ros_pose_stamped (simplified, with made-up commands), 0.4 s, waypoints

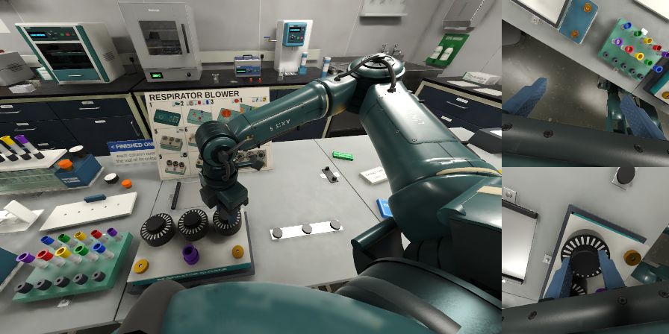R 346 -85 111, 1 1 -100, -95 -31 -1, 38. L 373 424 265, 0 0 -100, 0 -100 0, 110. Base. Head -26 41. Camera 105 -36 475, 68 -33 -66, -43 -90 0
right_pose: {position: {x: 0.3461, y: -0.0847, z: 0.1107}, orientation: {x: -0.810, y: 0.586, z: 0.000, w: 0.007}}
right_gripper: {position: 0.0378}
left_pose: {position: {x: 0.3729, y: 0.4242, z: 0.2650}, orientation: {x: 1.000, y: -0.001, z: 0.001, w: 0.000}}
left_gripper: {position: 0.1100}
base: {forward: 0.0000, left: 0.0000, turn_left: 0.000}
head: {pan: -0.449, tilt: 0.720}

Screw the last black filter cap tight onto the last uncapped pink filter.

right_pose: {position: {x: 0.3450, y: -0.0852, z: 0.1105}, orientation: {x: -0.481, y: 0.877, z: 0.003, w: 0.002}}
right_gripper: {position: 0.0309}
left_pose: {position: {x: 0.3728, y: 0.4239, z: 0.2652}, orientation: {x: 1.000, y: -0.001, z: 0.001, w: 0.000}}
base: {forward: -0.0001, left: 0.0000, turn_left: 0.000}
head: {pan: -0.448, tilt: 0.720}
